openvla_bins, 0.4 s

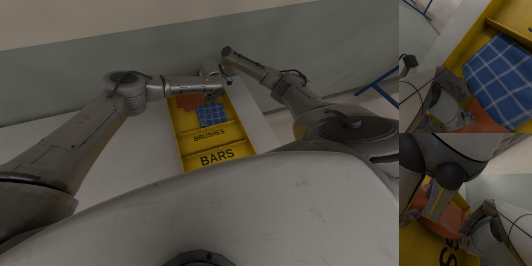R -9 -291 835, -43 25 87, -88 9 -46, 0, tips 17 42 133, 26 59 135, 6 58 134, -11 47 60. L 44 -200 784, -47 26 84, -86 6 -50, 28, tips 15 -29 134, 25 -73 135, 7 -73 135, -11 -43 71. Base. Camera 1461, 0 -43 -90

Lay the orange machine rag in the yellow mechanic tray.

128 128 128 128 128 128 0 128 128 128 128 128 128 128 128 128 128 128 128 127 128 128 128 128 128 68 128 128 128 128 128 128 128 128 128 128 128 128 128 128 128
